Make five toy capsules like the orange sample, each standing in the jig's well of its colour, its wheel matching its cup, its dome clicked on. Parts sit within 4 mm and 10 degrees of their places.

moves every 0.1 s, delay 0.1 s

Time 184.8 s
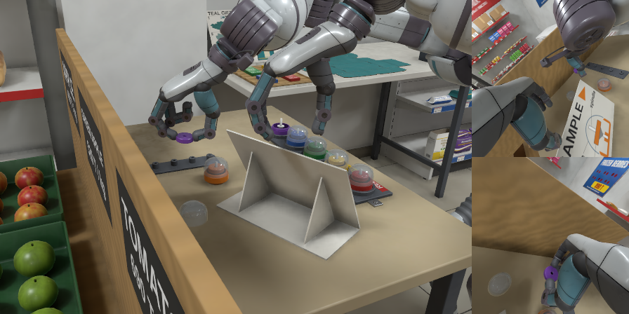C525 R479587458495600500400495502015t524532634i526581635m509556578e553532567 L522568416502600497599498513066t521485653i530399654m506399654e650531379

R507494554500490499500e503495565 L449520510500495502500
R511495554500490499500 L452523513501495502500
R515497553500490499500 L455528514501495502500e464512528
R518499551500489499500 L459534516500496502500e465514528
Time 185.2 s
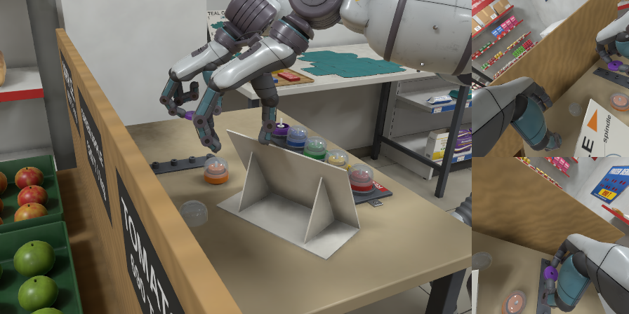C525 R482585480495600500401495487015t524532634i526581635m509556578e555532594 L502576420501600499598499520066t521485653i530399654m506399654e633535391

R522501550500489499500 L464539517500497501500e469516526
R526503548500490498500 L471544515500497501500
R529503546500490498500e520510557 L478546512
R532504544500490499500e523509555 L486544508
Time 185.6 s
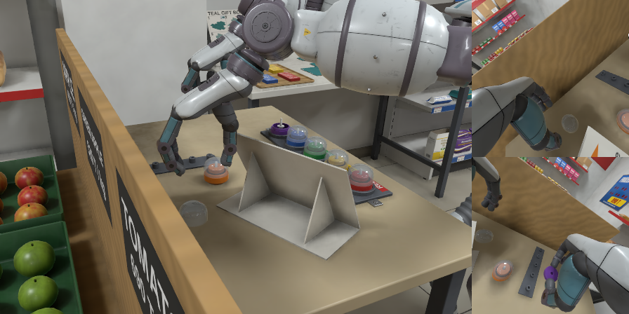C525 R492585501495600499404495472015t524532634i526581635m509556578e562535620 L487592427501600500597499524066t521485653i530399654m506399654e622543400

R535506542500490499500e525511553 L493537505500499501500
R538507539500490498500e526512549 L498525502
R540508536500490498500e527513545 L500516501
R542510534501491499500e528513542
